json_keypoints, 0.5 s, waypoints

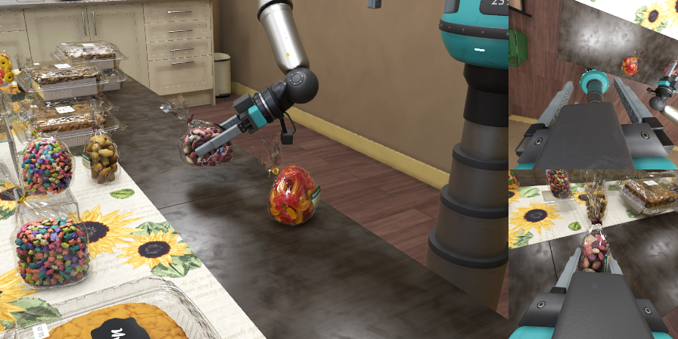R 309 -458 73, 57 -63 -52, -74 -67 1, 42. L 401 -21 377, 0 0 -100, 0 -100 0, 80. Camera 986 216 422, -72 -58 -39, -62 78 0
{"right": {"points": [241.0, -381.4, 135.4, 332.1, -436.7, 72.3, 286.1, -478.5, 72.9]}, "left": {"points": [400.6, -20.8, 497.1, 400.6, -70.8, 377.1, 400.6, 29.2, 377.1]}}

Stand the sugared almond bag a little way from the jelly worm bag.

{"right": {"points": [181.3, -400.1, 118.5, 259.1, -473.5, 56.2, 207.3, -504.0, 56.6]}, "left": {"points": [400.4, -20.6, 497.2, 400.4, -70.6, 377.2, 400.4, 29.4, 377.2]}}
